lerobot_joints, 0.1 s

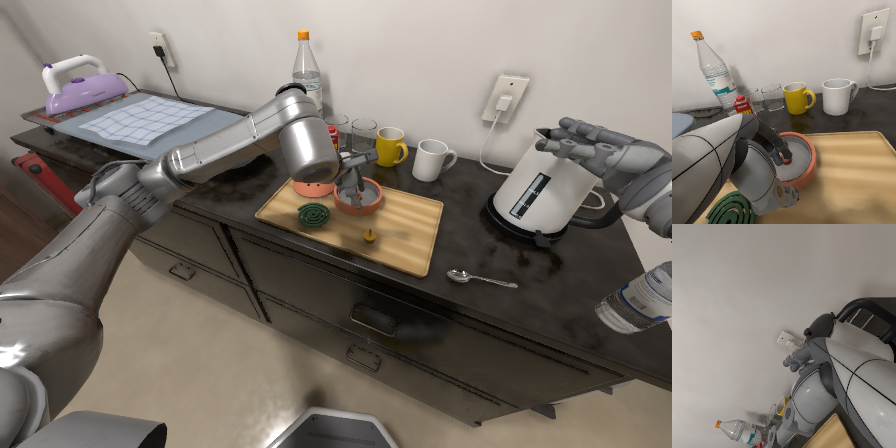R joints 13 49 29 141 -126 69 -59, 515 -275 282, 65 76 4, 75 -63 -20, 104, tips 9 -10 133, 25 112 135, 7 113 135, -11 113 131. L joints 64 41 -45 114 -135 87 -94, 596 9 75, 8 -37 -93, -99 -12 -4, 38, tips 14 -20 134, 26 -74 135, 7 -74 135, -11 -44 71. Torso joints 613. Camera 134 9 462, 68 8 -73, 11 -99 0
{"right_j1.pos": 12.8, "right_j2.pos": 49.2, "right_j3.pos": 29.3, "right_j4.pos": 140.9, "right_j5.pos": -126.3, "right_j6.pos": 68.5, "right_j7.pos": -59.3, "right_grip.pos": 100, "right_thumb_x.pos": 8.8, "right_thumb_y.pos": -9.9, "right_thumb_z.pos": 133.1, "right_index_x.pos": 24.9, "right_index_y.pos": 112.2, "right_index_z.pos": 134.9, "right_middle_x.pos": 6.5, "right_middle_y.pos": 112.7, "right_middle_z.pos": 135.4, "right_ring_x.pos": -11.4, "right_ring_y.pos": 113.1, "right_ring_z.pos": 131.4, "left_j1.pos": 63.7, "left_j2.pos": 41.0, "left_j3.pos": -44.7, "left_j4.pos": 114.1, "left_j5.pos": -135.2, "left_j6.pos": 87.0, "left_j7.pos": -94.5, "left_grip.pos": 36, "left_thumb_x.pos": 13.6, "left_thumb_y.pos": -20.2, "left_thumb_z.pos": 133.6, "left_index_x.pos": 25.9, "left_index_y.pos": -74.3, "left_index_z.pos": 135.5, "left_middle_x.pos": 6.6, "left_middle_y.pos": -73.9, "left_middle_z.pos": 134.9, "left_ring_x.pos": -10.8, "left_ring_y.pos": -43.7, "left_ring_z.pos": 70.9, "t1.pos": 613.0}

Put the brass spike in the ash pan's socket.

{"right_j1.pos": 12.8, "right_j2.pos": 49.3, "right_j3.pos": 29.4, "right_j4.pos": 140.9, "right_j5.pos": -126.2, "right_j6.pos": 68.6, "right_j7.pos": -59.3, "right_grip.pos": 100, "right_thumb_x.pos": 8.8, "right_thumb_y.pos": -9.9, "right_thumb_z.pos": 133.1, "right_index_x.pos": 24.9, "right_index_y.pos": 112.2, "right_index_z.pos": 134.9, "right_middle_x.pos": 6.5, "right_middle_y.pos": 112.7, "right_middle_z.pos": 135.4, "right_ring_x.pos": -11.4, "right_ring_y.pos": 113.0, "right_ring_z.pos": 131.4, "left_j1.pos": 69.5, "left_j2.pos": 37.4, "left_j3.pos": -47.1, "left_j4.pos": 115.9, "left_j5.pos": -133.6, "left_j6.pos": 98.1, "left_j7.pos": -93.6, "left_grip.pos": 35, "left_thumb_x.pos": 14.1, "left_thumb_y.pos": -23.7, "left_thumb_z.pos": 133.7, "left_index_x.pos": 25.9, "left_index_y.pos": -76.6, "left_index_z.pos": 135.5, "left_middle_x.pos": 6.5, "left_middle_y.pos": -76.2, "left_middle_z.pos": 134.9, "left_ring_x.pos": -10.8, "left_ring_y.pos": -43.5, "left_ring_z.pos": 71.4, "t1.pos": 612.4}
